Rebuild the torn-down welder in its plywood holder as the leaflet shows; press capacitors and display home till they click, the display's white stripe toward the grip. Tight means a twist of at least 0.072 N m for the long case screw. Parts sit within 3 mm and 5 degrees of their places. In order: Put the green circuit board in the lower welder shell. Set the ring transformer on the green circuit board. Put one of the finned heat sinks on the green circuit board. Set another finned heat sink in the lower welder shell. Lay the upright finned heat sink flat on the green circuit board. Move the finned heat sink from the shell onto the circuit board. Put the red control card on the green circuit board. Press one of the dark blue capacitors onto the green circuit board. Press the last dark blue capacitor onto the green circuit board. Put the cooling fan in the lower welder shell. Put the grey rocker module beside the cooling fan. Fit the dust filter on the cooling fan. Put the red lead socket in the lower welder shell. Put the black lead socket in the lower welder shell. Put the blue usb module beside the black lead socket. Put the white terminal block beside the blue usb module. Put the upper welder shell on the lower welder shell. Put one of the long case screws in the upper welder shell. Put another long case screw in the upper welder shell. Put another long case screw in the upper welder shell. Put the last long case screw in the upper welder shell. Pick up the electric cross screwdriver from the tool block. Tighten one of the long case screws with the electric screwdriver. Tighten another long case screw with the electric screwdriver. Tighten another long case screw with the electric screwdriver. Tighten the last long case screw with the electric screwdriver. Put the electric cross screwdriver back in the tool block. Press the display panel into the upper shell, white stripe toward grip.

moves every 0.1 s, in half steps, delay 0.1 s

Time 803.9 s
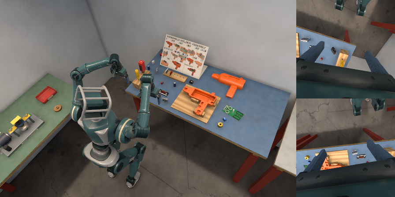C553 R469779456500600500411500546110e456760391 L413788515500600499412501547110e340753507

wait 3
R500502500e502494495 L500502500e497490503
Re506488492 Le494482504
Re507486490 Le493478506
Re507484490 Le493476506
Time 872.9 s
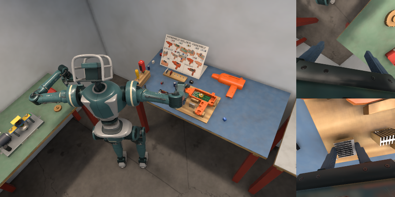C553 R522858504499600501583502445049e509763441 L292830548500600500400500507110e250786486

R500514500
R500508500
hold
hold
R500502500500500500515
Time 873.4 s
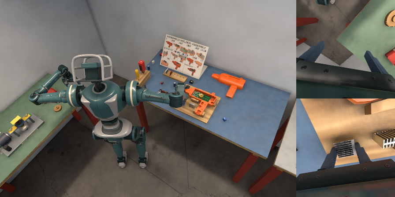C553 R522860504499600501583501444049e510763442 L292830548500600500400500507110e250786486

hold
hold
hold
R500494500
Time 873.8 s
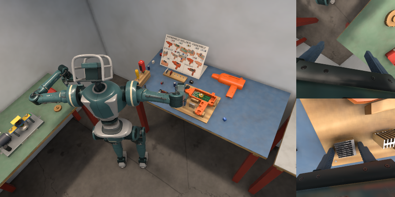C553 R522861503499600501583501444064e510763442 L292830548500600500400500507110e250786486

R500482500e493500484
R498472500496492502500
R496466498490478507500
R494472498483460509507
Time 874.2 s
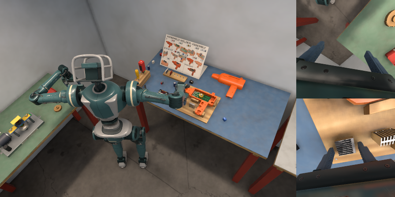C553 R522857503498600500584501446064e509763441 L292831548500600500400500507110e250786486

R492482499475446510500
R490492499470440508500
R492496499468438506500
R492498501468440502500
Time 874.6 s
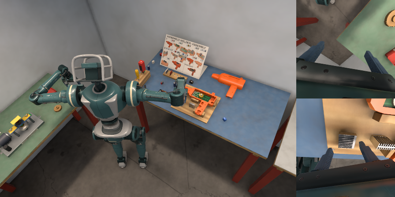C553 R521853503495599485597501475071e512764447 L292830548500600500400500507110e250786486

R494500500468438498500
R496500502468438494500
R496500502469438490500
R498500504471440486500
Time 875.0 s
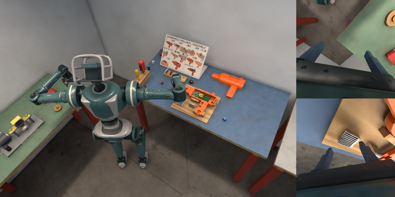C553 R519853503507592462598501521071e517769458 L292830548500600500400500507110e250786486

R498500506473438484500
R501500508475440482500
R501500508479446481500
R501500508485458485500
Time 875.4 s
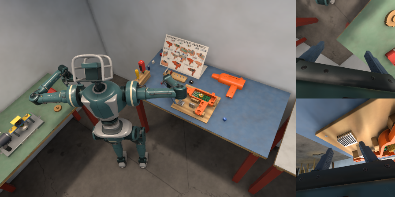C553 R519852504537581454578500563071e519775466 L292830548500600500400500507110e250786486

R500500506491470489500
R500500502495482492500
hold
R500500500
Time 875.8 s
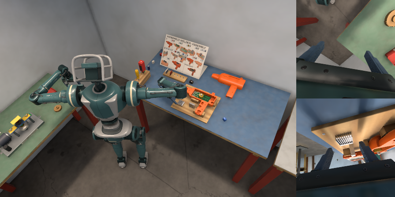C553 R519852505558571461556500583071e519777469 L292830548500600500400500507110e250786486

hold
hold
hold
R502514498500502500500
R506526498
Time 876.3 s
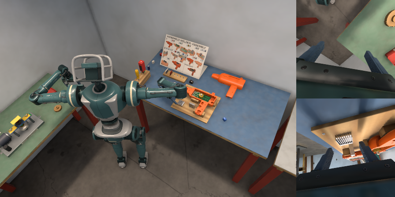C553 R519853505559571461556500583071e519778469 L292830548500600500400500507110e250786486

R504530498
R500526500
R500522500
R500520500
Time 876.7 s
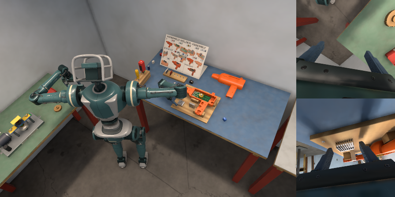C553 R520859505558571460556500583071e519780471 L292830548500600500400500507110e250786486

hold
R500504500
hold
R500500500500500500460
R500500502500500500460
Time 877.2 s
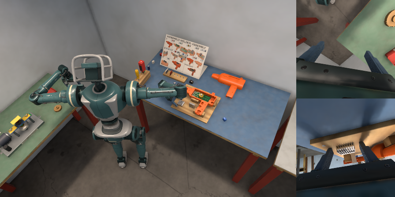C553 R520861505558571460556500583071e519781472 L292830548500600500400500507110e250786486

R500500502500500500460
R500500502500500500460
R500500500500500500460
R500500500500500500490
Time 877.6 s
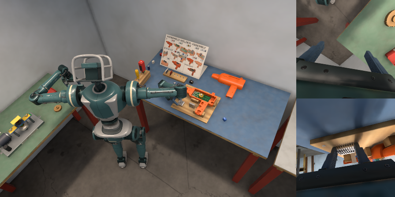C553 R520861505558571460556500583046e520781472 L292830548500600500400500507110e250786486

R500500500500500500490
R500500500500500500490
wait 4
R500486500500502502500
R500470500502506504500
R496448498513520515500
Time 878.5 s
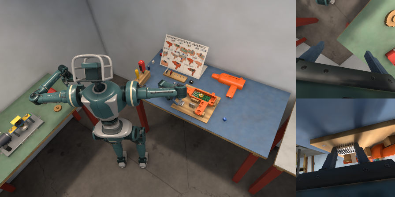C553 R520860505558571460557501582045e519781472 L292830548500600500400500507110e250786486

R494430500524536528500e489444431
R506420502534548534500e480444411
R522422503540552533500
R548436505544554531500
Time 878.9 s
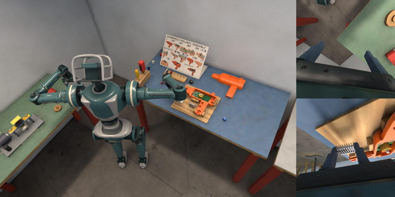C553 R519848505539583460571500571045e517770459 L292831548500600500400500507110e250786486

R569456510546552527500
R585474510547552521500
R593484512551552517500e481508455
R597486512553552511500e483518459
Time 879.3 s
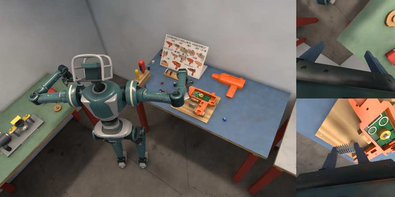C553 R531836507507598482593501537045e511765444 L292831548500600500400500507110e250786486

R597486512552552505500e486522465
R601486513554552498500e488524471
R603486513554552494500e490530475
R603490511551552489500
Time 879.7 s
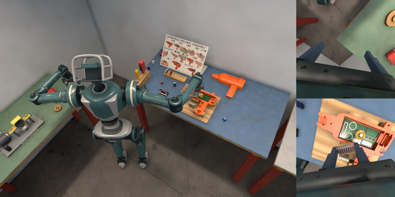C553 R554833510501597526600501494045e509769437 L292830548500600500400500507110e250786486

R601496509549552485500
R579514507541544483500
R552528505535538484500
R526534504525528486500
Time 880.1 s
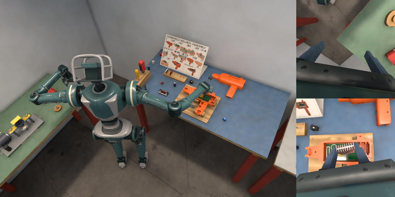C553 R575832512524581554591501458045e507776433 L292830548500600500400500507110e250786486

R508528503515518489500
R498516504508508493500
hold
hold
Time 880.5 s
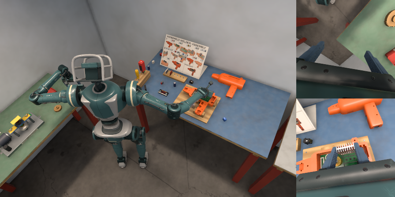C553 R579838513538571559583501445045e505777431 L292830548500600500400500507110e250786486

R500500500500500500500
hold
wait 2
R500514500
R500528498e502514502
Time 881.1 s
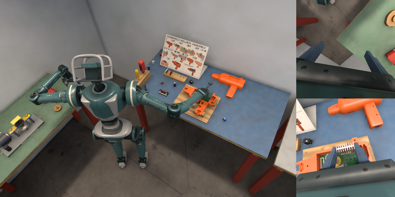C553 R579838513539571559583501445045e505777431 L292830548500600500400500507110e250786486

R500532498e502518502
R500524500
R500516500
R500512500
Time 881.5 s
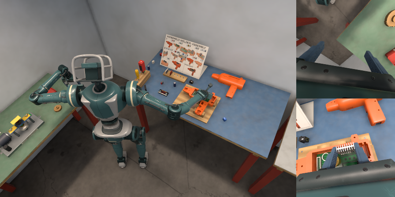C553 R579844513539571560583501445045e506780431 L292830548500600500400500507110e250786486

R500510500
R500510500
R500508500
R498508500
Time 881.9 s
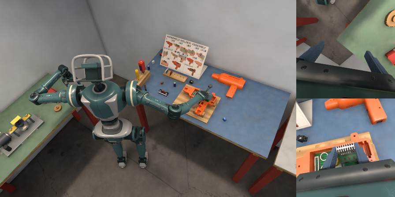C553 R579846513539571560583501445045e506781432 L292830548500600500400500507110e250786486

R500508500
R500506500
hold
hold
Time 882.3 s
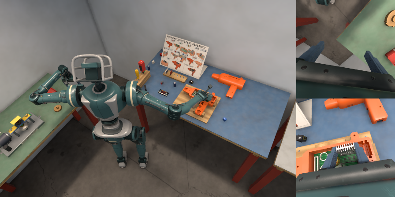C553 R579847513539570560583501445045e506782432 L292830548500600500400500507110e250786486

R500504498498500500516
hold
hold
hold
R500502500
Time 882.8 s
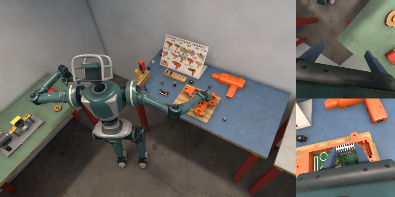C553 R579848513539570559583501445049e506782432 L292831548500600500400500507110e250786486

hold
R498492500
R500482500
R490474495498500502509
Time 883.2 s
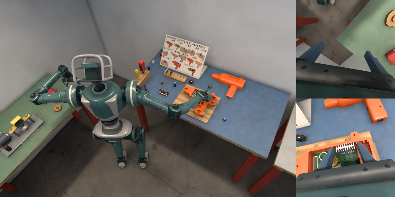C553 R578847513539571559583501445061e506781432 L292830548500600500400500507110e250786486

R467470486494500504500
R442478470481500513500e483448481
R421488457462500527500e485436491
R409498450450500533500
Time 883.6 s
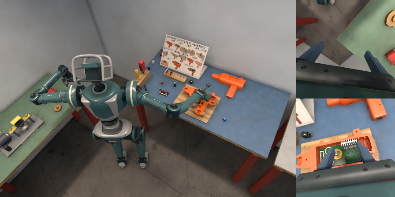C553 R574842510537574556583501445061e504774429 L292830548500600500400500507110e250786486

R402502446444500538500
R409506450446500536500
R423510457454498531500
R444518470464498526500
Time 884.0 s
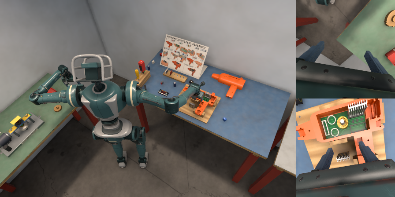C553 R552842498513597521583500444070e503760432 L292831548500600500400500507110e250786486

R471524484475500518500
R489522493487500511500
R498510496494500504500
R500502498
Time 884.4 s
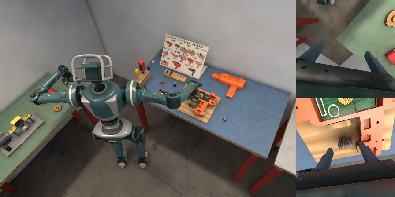C553 R544846494500600502583501445070e506758437 L292830548500600500400500507110e250786486

hold
hold
hold
hold
R498514500
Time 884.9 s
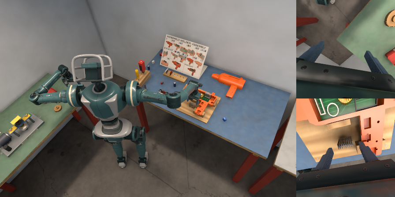C553 R544846493499600501583501445070e506759438 L292830548500600500400500507110e250786486

R498528500
R498532500
R500528500e506514504
R500524500
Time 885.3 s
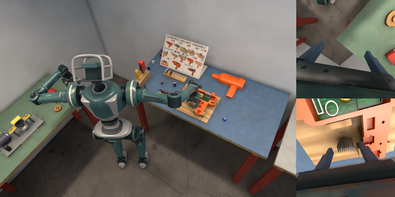C553 R544852493499600501584501445070e507760439 L292830548500600500400500507110e250786486

R500518500
R500510500
hold
hold
